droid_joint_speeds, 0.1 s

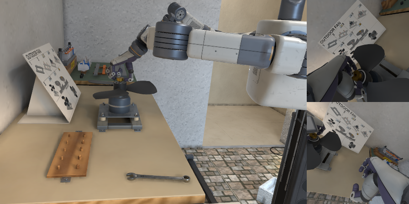R joints 77 66 -54 112 70 -85 38, 545 -316 255, 0 0 -100, 100 6 0, 24, tips 16 20 106, 16 73 108, 6 44 74, -10 40 66, -22 39 60. L joints 93 7 -94 81 55 -77 78, 634 -65 155, 5 1 -100, -100 0 -5, 21, tips 16 -22 106, 17 -72 107, 6 -44 74, -10 -40 66, -21 -39 59. Torso joints 663. Base. Camera 358 954 414, 12 -94 -31, -99 -15 6

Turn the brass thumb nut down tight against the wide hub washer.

[0.03, -0.03, 0.01, -0.03, 0.01, -0.04, -0.01, 0.75, 0.000, 0.000, 0.000, 0.000, 0.000, 0.000, 0.000, 0.000, 0.000, 0.000, 0.000, 0.000, 0.000, 0.000, 0.000, 0.07, 0.30, -0.02, 0.25, 0.13, 0.07, -0.02, 0.78, 0.000, 0.000, 0.000, 0.000, 0.000, 0.000, 0.000, 0.000, 0.000, 0.000, 0.000, 0.000, 0.000, 0.000, 0.000, -0.016, 0.000, 0.000, 0.00]
